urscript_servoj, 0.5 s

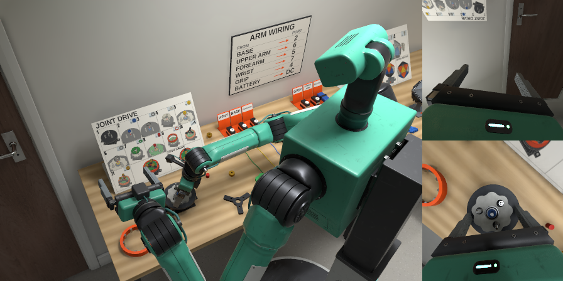R joints 50 -5 -78 84 -147 85 48, 512 203 871, 29 19 -94, 54 -84 0, 101. L joints -1 28 62 142 -100 78 -22, 402 469 1265, 97 -23 -7, 24 95 19, 110. Torso joints 721. Base. Camera -191 769 1996, 50 -52 -69, -72 -70 1
servoj([0.8653, -0.0798, -1.3558, 1.4675, -2.5742, 1.4758, 0.8371]) # right
rq_move(20) # right
servoj([-0.0152, 0.4899, 1.0755, 2.4696, -1.7416, 1.3601, -0.3800]) # left
rq_move(0) # left
set_torso([0.721])
set_base([0.000, 0.000, 0.0000])

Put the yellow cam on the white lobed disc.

servoj([0.8926, -0.0818, -1.3361, 1.5050, -2.5508, 1.5244, 0.8457]) # right
set_base([0.000, 0.000, -0.0004])
